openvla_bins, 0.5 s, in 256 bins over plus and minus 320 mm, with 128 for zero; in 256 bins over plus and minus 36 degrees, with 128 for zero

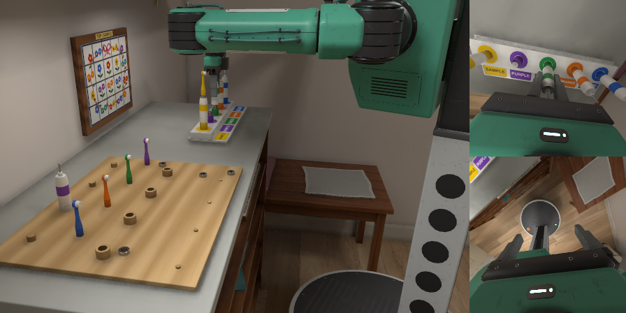R 310 -420 1288, -1 93 37, 53 -31 79, 110. L -65 -214 1374, -1 93 38, 17 -37 91, 23. Base. Camera 426, 2 -93 -38

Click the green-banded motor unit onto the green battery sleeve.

128 128 128 128 128 128 255 128 131 129 128 128 128 0 128 128 128
